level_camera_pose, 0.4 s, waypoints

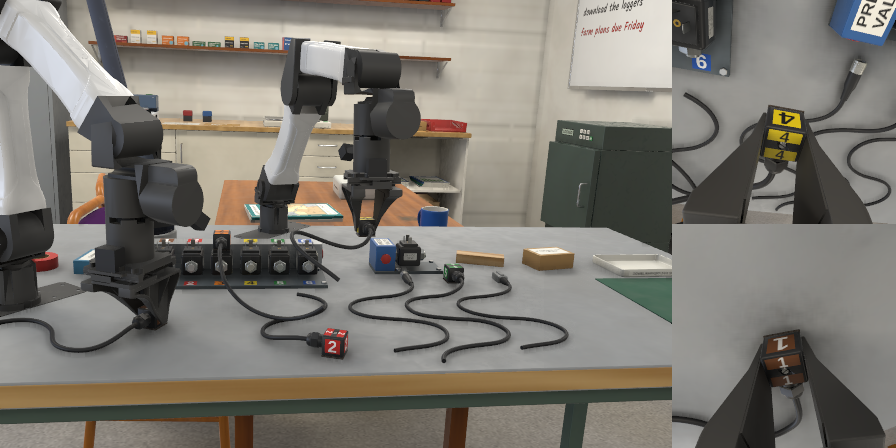R -234 315 794, 1 100 0, 94 -1 -33, 27. L 57 226 997, 3 100 -6, 99 -2 14, 27. Camera 331, 1 22 97, 100 -4 0
R442579449501600500594499467027 L514556499503600494599498514027

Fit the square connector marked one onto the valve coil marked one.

R441568450500600500595500468017 L514556499503600494599498514017
